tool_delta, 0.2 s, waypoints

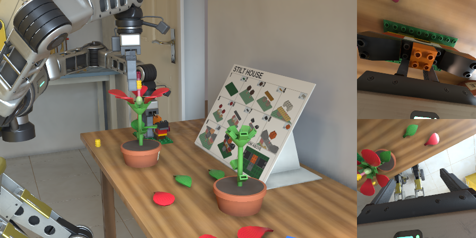R -120 195 1113, 0 100 0, 13 0 -99, 110. L -116 447 1526, 0 100 0, 39 0 -92, 30. Base. Camera 475, 0 26 97, 100 2 0

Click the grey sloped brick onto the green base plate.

R500500500 L500500507500500500490
